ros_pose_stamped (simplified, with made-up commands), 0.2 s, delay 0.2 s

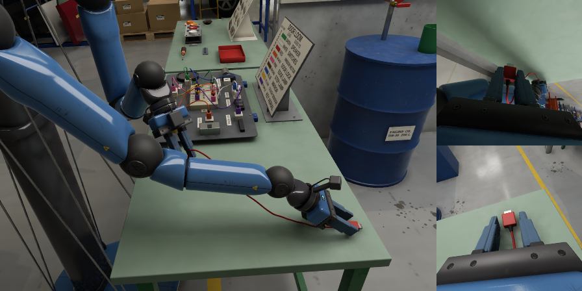R 796 -141 20, 82 2 -57, 3 -100 0, 37. L 380 -81 163, 42 -39 -82, 68 73 0, 23. Base. Camera 561 -708 634, -12 82 -56, 99 12 -4
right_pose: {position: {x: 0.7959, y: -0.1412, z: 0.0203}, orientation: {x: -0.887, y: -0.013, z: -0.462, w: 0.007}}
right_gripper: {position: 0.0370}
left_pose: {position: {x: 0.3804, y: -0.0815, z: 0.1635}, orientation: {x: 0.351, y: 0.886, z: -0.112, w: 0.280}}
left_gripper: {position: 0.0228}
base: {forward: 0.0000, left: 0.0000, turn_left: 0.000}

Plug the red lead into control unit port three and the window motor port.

right_pose: {position: {x: 0.7962, y: -0.1403, z: 0.0201}, orientation: {x: -0.887, y: -0.013, z: -0.461, w: 0.007}}
right_gripper: {position: 0.0025}
left_pose: {position: {x: 0.3806, y: -0.0816, z: 0.1634}, orientation: {x: 0.351, y: 0.886, z: -0.112, w: 0.280}}
left_gripper: {position: 0.0000}
base: {forward: 0.0001, left: 0.0001, turn_left: 0.000}
